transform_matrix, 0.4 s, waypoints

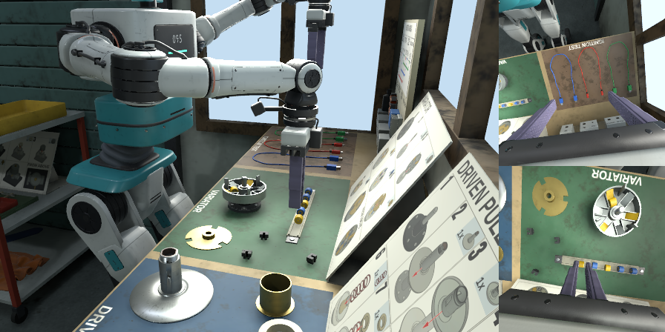R 523 -200 859, 0 0 -100, -5 100 0, 17. L 460 300 1081, 0 0 -100, 0 100 0, 128. Base. Camera 680 -951 1217, -31 89 -35, 94 33 0
right matrix: -0.999 -0.048 0.001 0.523 -0.048 0.999 -0.001 -0.200 -0.001 -0.001 -1.000 0.859; gripper: 0.017
left matrix: -1.000 0.000 0.000 0.460 0.000 1.000 -0.001 0.300 0.000 -0.001 -1.000 1.081; gripper: 0.128
base: 0.000 0.000 0.000

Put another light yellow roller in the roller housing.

right matrix: -0.999 -0.048 0.003 0.523 -0.048 0.999 0.000 -0.201 -0.003 -0.001 -1.000 0.838; gripper: 0.025
left matrix: -1.000 0.000 0.000 0.460 0.000 1.000 -0.001 0.301 0.000 -0.001 -1.000 1.081
